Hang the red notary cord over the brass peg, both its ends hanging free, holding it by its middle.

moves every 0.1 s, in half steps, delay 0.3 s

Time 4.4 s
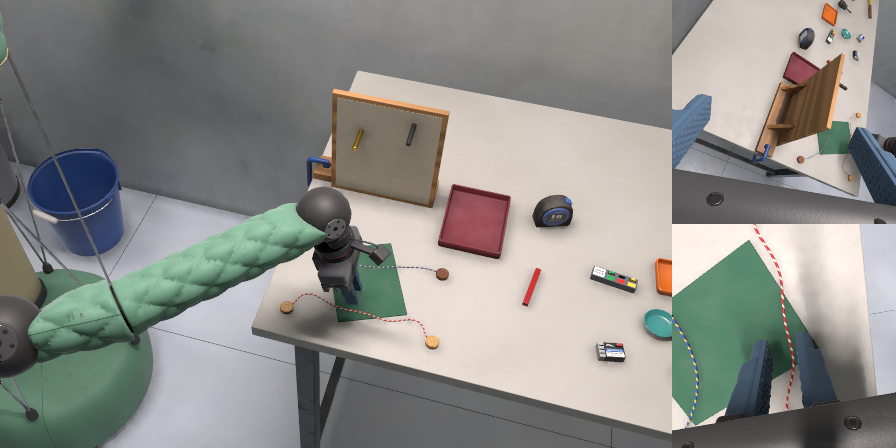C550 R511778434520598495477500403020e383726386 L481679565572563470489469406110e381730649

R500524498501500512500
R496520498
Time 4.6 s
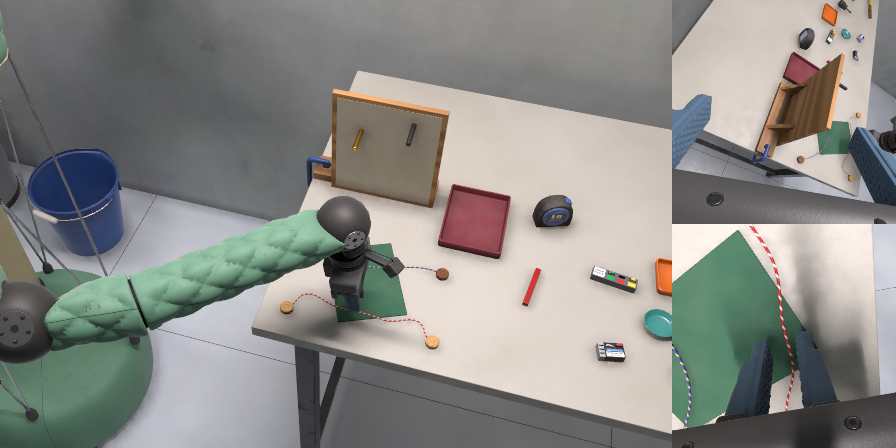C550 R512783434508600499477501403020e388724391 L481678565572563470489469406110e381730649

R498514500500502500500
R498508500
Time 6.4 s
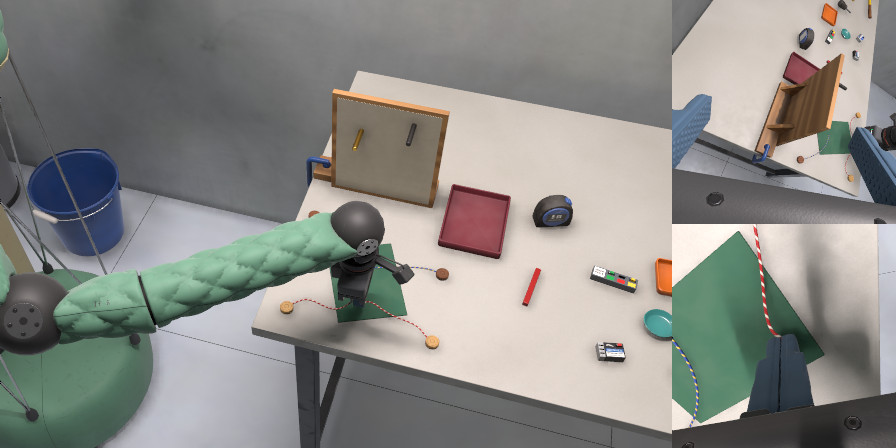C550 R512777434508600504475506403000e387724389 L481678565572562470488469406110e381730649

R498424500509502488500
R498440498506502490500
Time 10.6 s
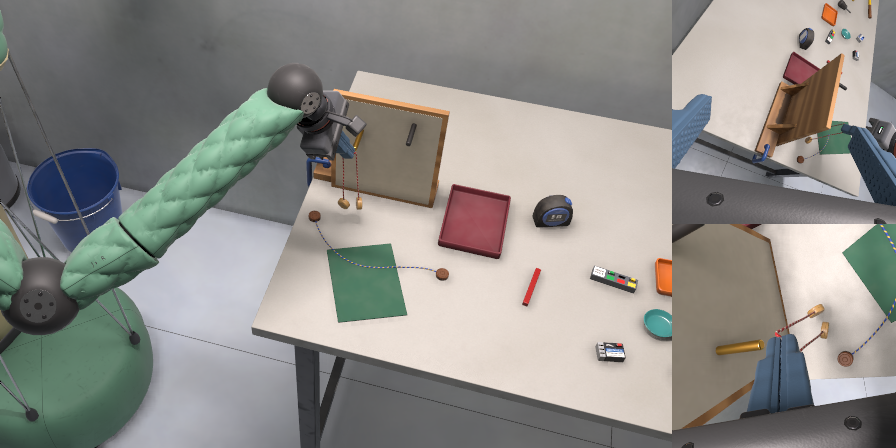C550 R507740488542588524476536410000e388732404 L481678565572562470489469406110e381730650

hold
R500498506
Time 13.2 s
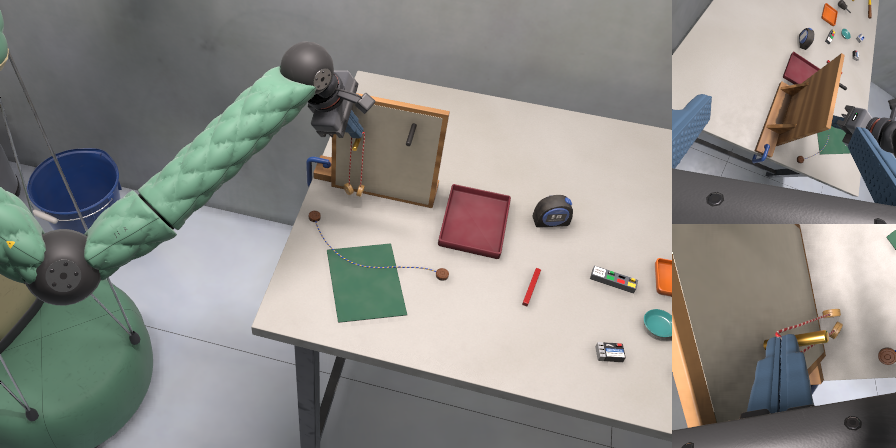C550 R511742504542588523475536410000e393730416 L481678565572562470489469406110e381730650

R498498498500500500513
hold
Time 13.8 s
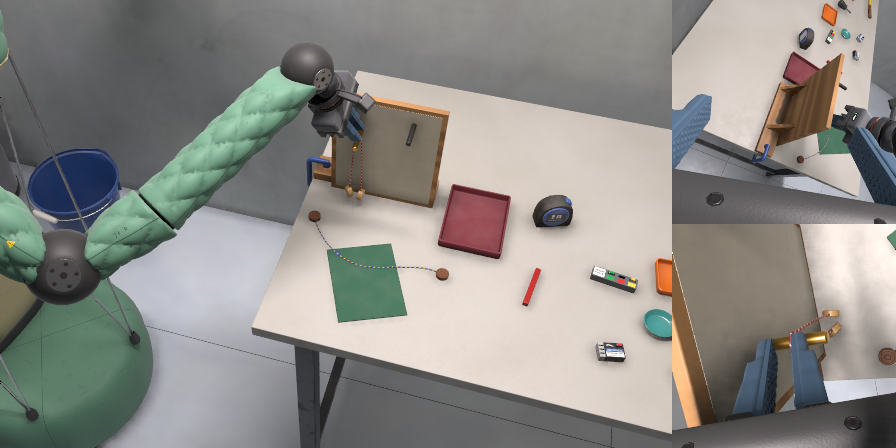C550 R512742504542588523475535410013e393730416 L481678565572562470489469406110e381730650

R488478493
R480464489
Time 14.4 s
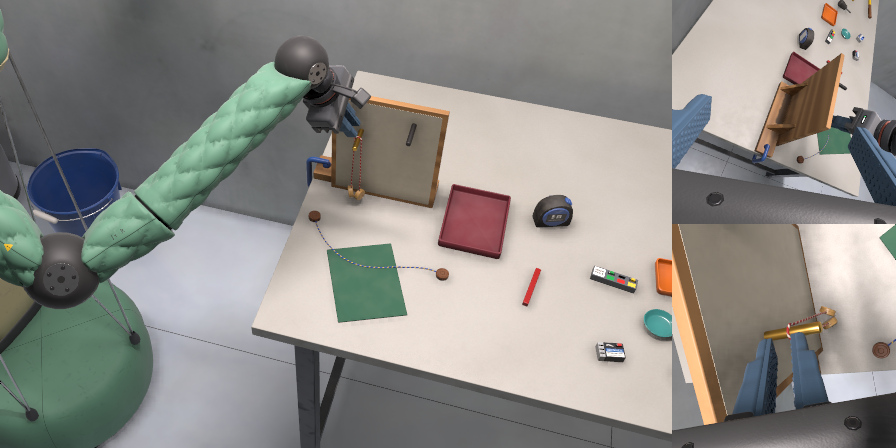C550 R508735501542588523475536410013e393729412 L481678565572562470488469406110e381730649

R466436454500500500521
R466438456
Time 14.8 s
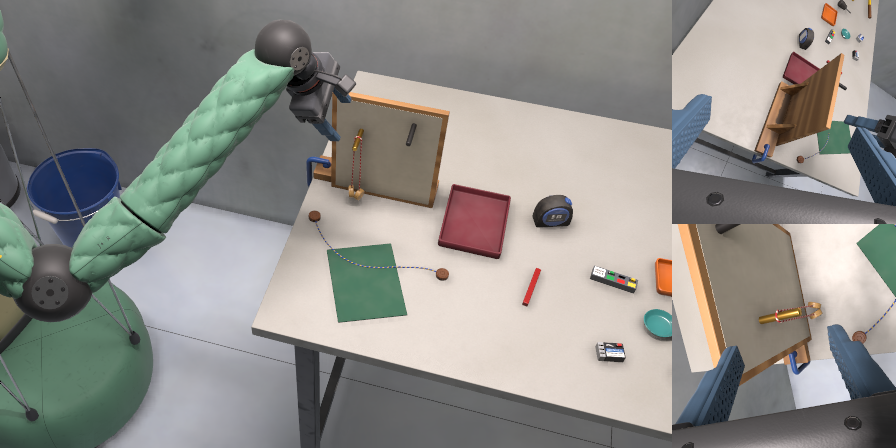C550 R501722493542588523475536410070e391728405 L481678565572562470488469406110e381730649

R487476483
R492488492
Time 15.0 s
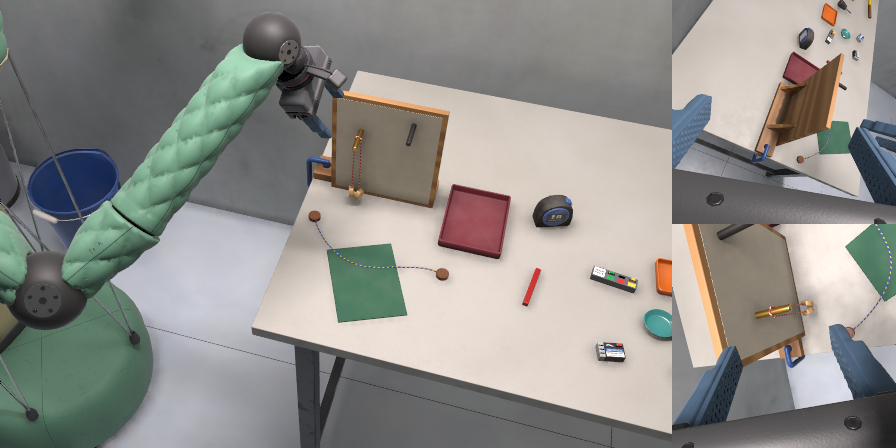C550 R498716488543587523475536410070e391727401 L481678565572562470488469406110e381730649

hold
L496496500
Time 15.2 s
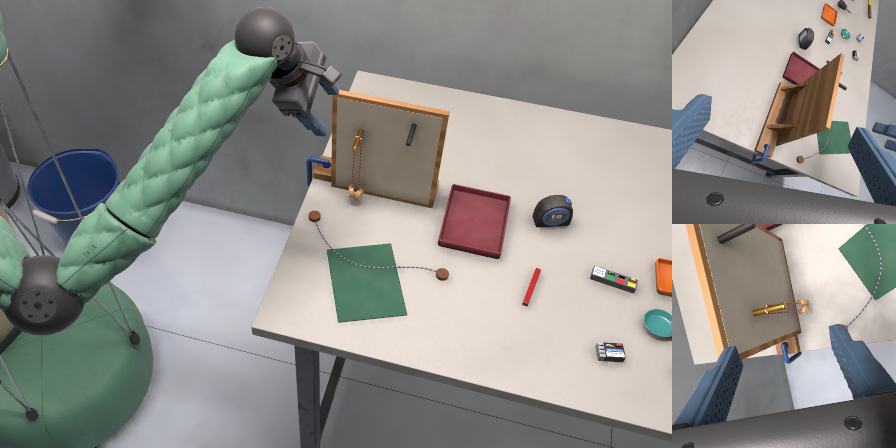C550 R497713487542588523475536410070e391726400 L481678565572562470489469406110e381730649

hold
hold
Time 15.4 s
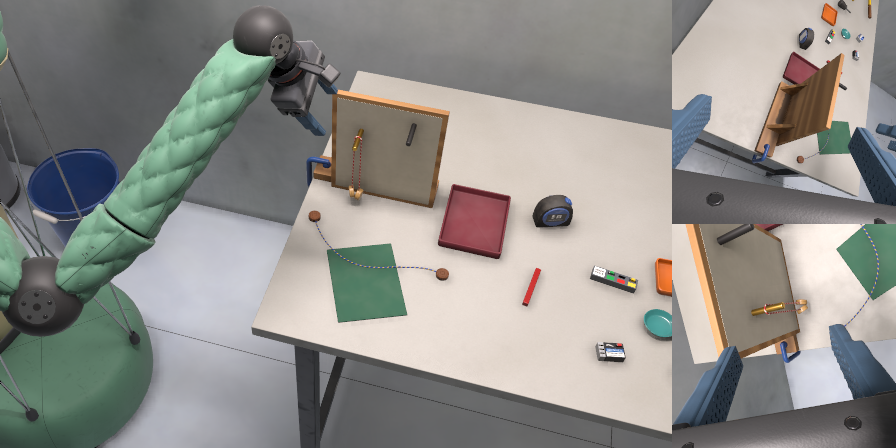C550 R497713486542588523475536410070e391726400 L481678565572562470489469406110e381730649

hold
hold
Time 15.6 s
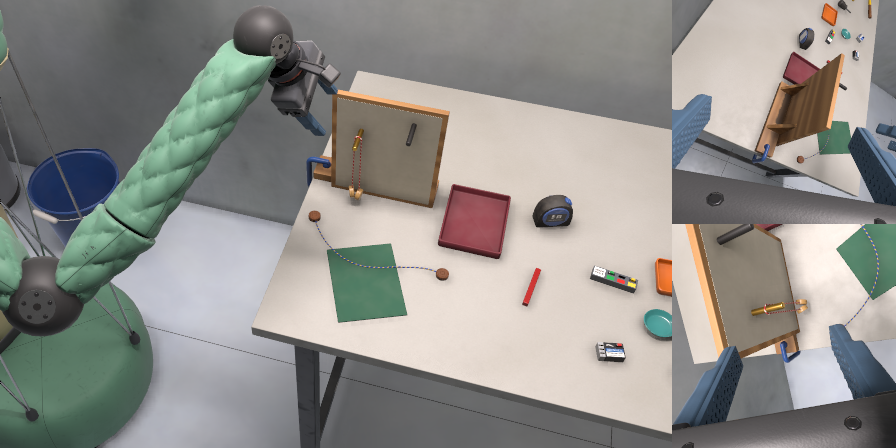C550 R497713486542588523475536410070e391726400 L481678565572562470489469406110e381730649

hold
hold
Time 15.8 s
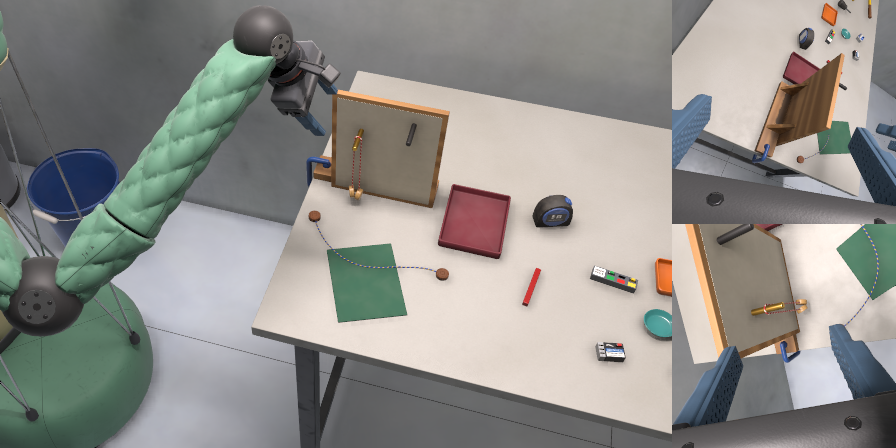C550 R497713486542588523475536410070e391726400 L481678565572562470488469406110e381730649

hold
hold
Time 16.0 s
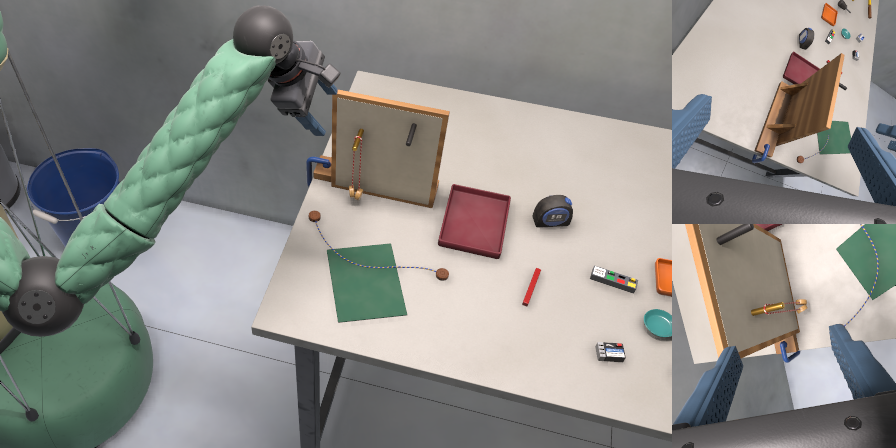C550 R497713486542588523475536410070e391726400 L481678565572562470488469406110e381730649

hold
hold
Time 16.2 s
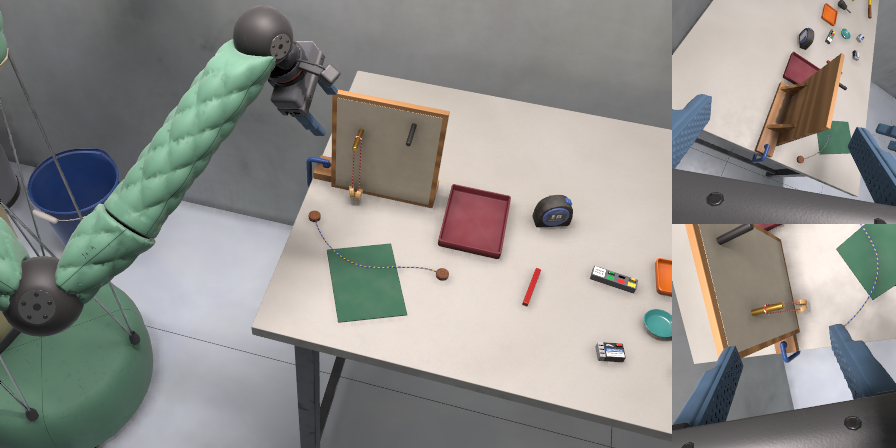C550 R497713486542588523475536410070e391726400 L481678565572562470488469406110e381730649

hold
hold
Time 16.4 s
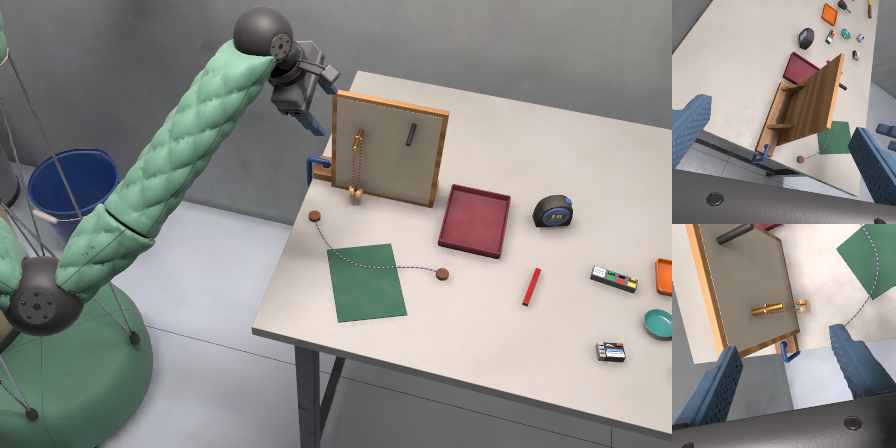C550 R497713486542588523475536410070e391726400 L481678565572562470489469406110e381730649

hold
hold
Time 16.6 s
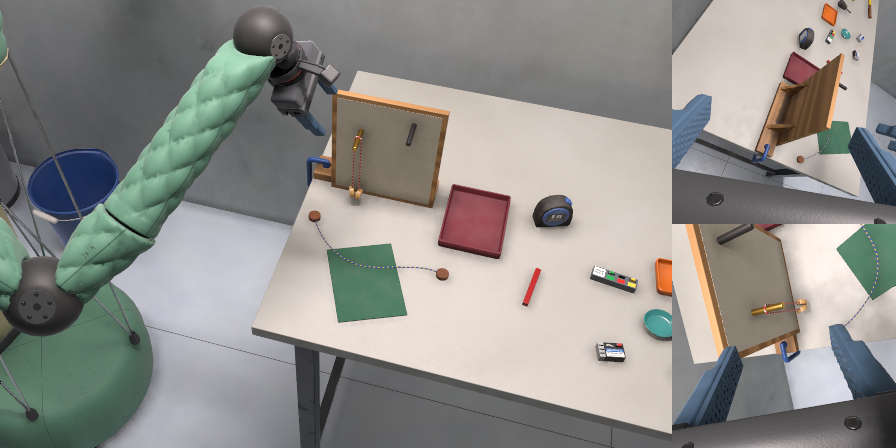C550 R497713486542588523475536410070e391726400 L481678565572562470489469406110e381730649

hold
hold
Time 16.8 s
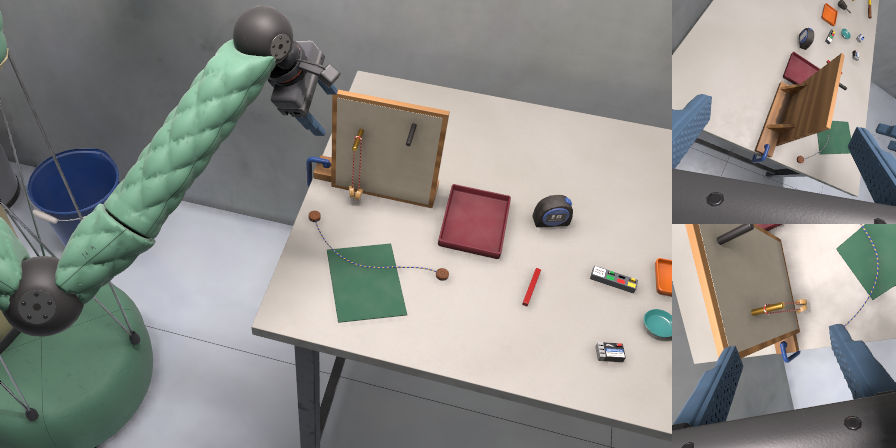C550 R497713486542588523475536410070e391726400 L481678565572562470489469406110e381730649

hold
hold
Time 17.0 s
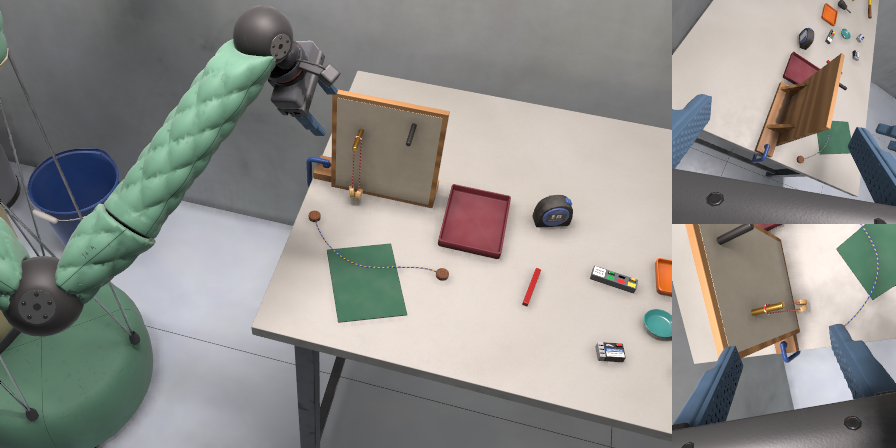C550 R497713486542588523475536410070e391726400 L481678565572562470489469406110e381730649

done
